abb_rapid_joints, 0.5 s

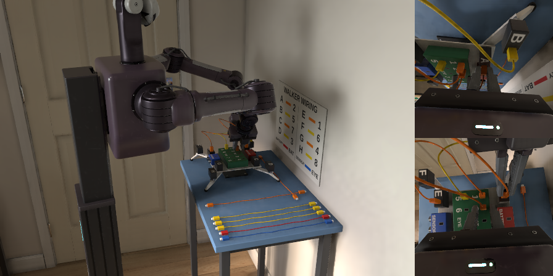R joints 91 3 -112 77 -36 8 87, 509 178 103, 8 54 -84, 99 -15 0, 23. L joints 91 43 -112 70 -57 39 25, 562 214 102, -8 -54 -84, 99 -15 0, 12. Torso joints 748. Base. Camera -182 -1215 789, 34 86 -38, 93 -37 -2
T_ROB_R: MoveAbsJ [90.6,3.0,-111.8,76.8,-35.7,8.2,87.3], vmax, fine, tool0;
T_ROB_R: g_MoveTo 23.1;
T_ROB_L: MoveAbsJ [91.3,43.5,-112.3,70.0,-56.7,38.7,24.9], vmax, fine, tool0;
T_ROB_L: g_MoveTo 11.8;
Set_torso [747.6];
Set_base [0.0,0.0,0.0];

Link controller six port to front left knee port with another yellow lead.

T_ROB_R: MoveAbsJ [90.9,3.6,-111.6,77.6,-35.9,8.1,87.4], vmax, fine, tool0;
T_ROB_R: g_MoveTo 18.9;
T_ROB_L: MoveAbsJ [91.9,43.6,-112.4,69.8,-57.3,39.3,24.5], vmax, fine, tool0;
T_ROB_L: g_MoveTo 26.8;
Set_base [0.0,0.1,0.0];
